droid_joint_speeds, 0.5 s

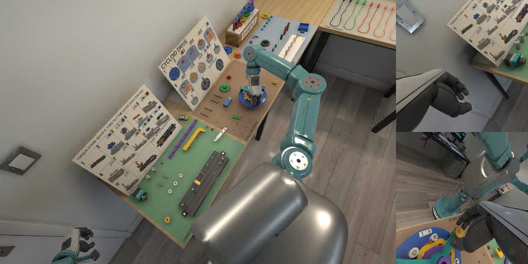R joints 114 85 -102 72 119 -115 -130, 348 -551 93, 1 0 -100, -54 84 0, 31, tips 15 24 125, 24 70 126, 6 70 126. L joints 125 66 -108 104 86 -56 23, 571 318 143, -1 0 -100, -95 30 1, 16, tips 15 -31 125, 24 -63 126, 7 -63 126. Torso joints 207. Base. Camera 156 47 916, 36 -33 -87, -83 -55 -13

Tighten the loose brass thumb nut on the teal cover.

[0.82, -0.19, -1.08, 0.09, -0.08, -0.02, -0.64, 0.95, 0.000, 0.012, 0.000, -0.001, -0.023, -0.001, 0.000, -0.018, -0.001, -0.03, 0.00, 0.00, 0.00, -0.01, 0.01, 0.00, 0.83, 0.000, 0.000, 0.000, 0.000, 0.000, 0.000, 0.000, 0.000, 0.000, 0.007, 0.000, 0.000, 0.000]
